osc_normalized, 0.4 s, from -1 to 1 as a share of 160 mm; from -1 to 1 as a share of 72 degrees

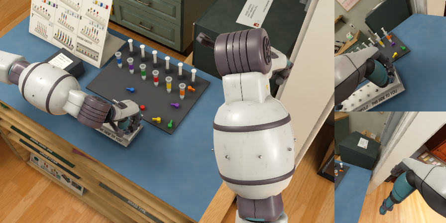R 792 -155 492, 0 0 -100, 100 0 0, 119, tips 21 -14 152, 30 130 154, 6 130 155. L 636 208 54, 0 0 -100, -97 -25 0, 6, tips 21 -43 152, 33 -72 154, 8 -68 154. Base. Camera 285 -440 1189, 36 44 -82, 76 -65 -2

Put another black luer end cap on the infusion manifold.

[0.000, 0.000, 0.000, 0.000, 0.000, 0.000, -1.00, 0.000, 0.000, 0.000, 0.000, 0.000, 0.000, 0.000, 0.000, 0.000, -0.001, 0.005, 0.004, -0.001, -0.001, -0.452, 1.00, 0.000, -0.006, 0.000, 0.000, 0.000, 0.000, 0.000, 0.000, 0.000, 0.000, 0.000, 0.000]
